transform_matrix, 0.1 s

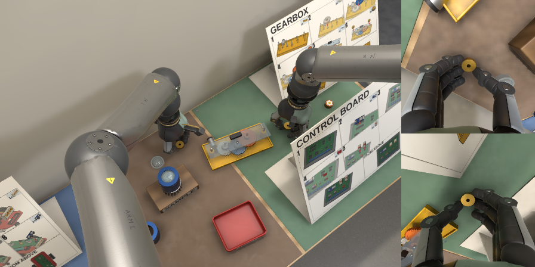R 586 -169 20, 0 1 -100, -51 -86 -1, 18, tips 0 -18 145, 23 16 146, 0 18 146, -23 12 145. L 631 175 19, 0 0 -100, -81 59 0, 15, tips 0 17 145, 23 -16 147, 0 -15 147, -23 -12 145. Base. Camera 157 172 961, 45 -7 -89, -25 -97 -5
right matrix: 0.861 -0.509 0.002 0.586 -0.509 -0.860 0.011 -0.169 -0.004 -0.010 -1.000 0.020; gripper: 0.018; thumb: 0.000 -0.018 0.145; index: 0.023 0.016 0.146; middle: 0.000 0.018 0.146; ring: -0.023 0.012 0.145
left matrix: -0.588 -0.809 -0.001 0.631 -0.809 0.588 -0.002 0.175 0.002 -0.001 -1.000 0.019; gripper: 0.015; thumb: 0.000 0.017 0.145; index: 0.023 -0.016 0.147; middle: 0.000 -0.015 0.147; ring: -0.023 -0.012 0.145
base: 0.000 0.000 0.000

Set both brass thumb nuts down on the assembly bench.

right matrix: 0.861 -0.509 0.002 0.586 -0.509 -0.861 0.011 -0.169 -0.004 -0.010 -1.000 0.020; gripper: 0.029; thumb: 0.000 -0.025 0.145; index: 0.023 0.023 0.146; middle: 0.000 0.024 0.146; ring: -0.023 0.021 0.146
left matrix: -0.588 -0.809 -0.001 0.630 -0.809 0.588 -0.002 0.175 0.002 -0.001 -1.000 0.019; gripper: 0.029; thumb: 0.000 0.025 0.145; index: 0.023 -0.024 0.147; middle: 0.000 -0.024 0.147; ring: -0.023 -0.021 0.146
